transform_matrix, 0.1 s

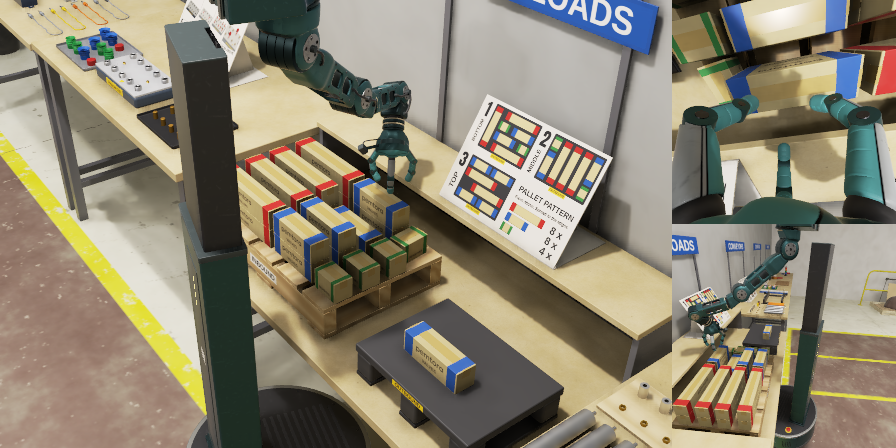R 430 259 269, -2 -2 -100, 41 91 -2, 76, tips 0 -42 152, 37 21 152, -47 27 153. Base. Camera -377 -1626 1520, 27 78 -56, 94 -33 -1
matrix: -0.913 0.408 -0.018 0.430 0.408 0.913 -0.018 0.259 0.009 -0.024 -1.000 0.269; gripper: 0.076; thumb: 0.000 -0.042 0.152; index: 0.037 0.021 0.152; middle: -0.047 0.027 0.153
base: 0.000 0.000 0.000

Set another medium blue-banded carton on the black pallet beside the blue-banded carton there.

matrix: -0.956 0.290 -0.047 0.405 0.292 0.956 -0.034 0.265 0.035 -0.047 -0.998 0.259; index: 0.037 0.022 0.152; middle: -0.046 0.027 0.153
